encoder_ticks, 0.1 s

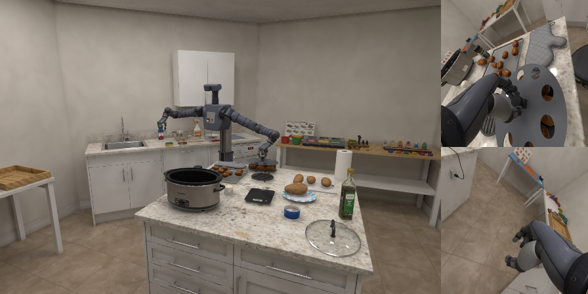R joints 63 69 -54 117 68 -72 30, 520 -291 288, 0 -1 -100, 97 26 0, 22, tips 15 21 124, 15 73 126, 7 43 74, -10 40 66, -21 39 59. L joints -48 52 69 63 98 -93 -92, 151 703 125, 0 0 -100, -84 55 0, 22, tips 15 -28 124, 23 -65 125, 6 -64 125, -11 -42 56, -22 -41 51. Torso joints 868. Base. Camera 1956 1990 715, -69 -69 -22, -71 71 0
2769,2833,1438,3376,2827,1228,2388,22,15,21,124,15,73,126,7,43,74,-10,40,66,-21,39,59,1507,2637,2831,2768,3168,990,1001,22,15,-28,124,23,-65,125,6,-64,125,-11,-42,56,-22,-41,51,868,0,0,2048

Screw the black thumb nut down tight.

2770,2833,1438,3376,2827,1228,2388,22,15,21,124,15,73,126,7,43,75,-10,40,66,-22,39,59,1543,2738,2739,2639,3182,868,754,7,15,-32,123,23,-63,124,6,-63,124,-11,-42,56,-21,-41,51,867,0,0,2048
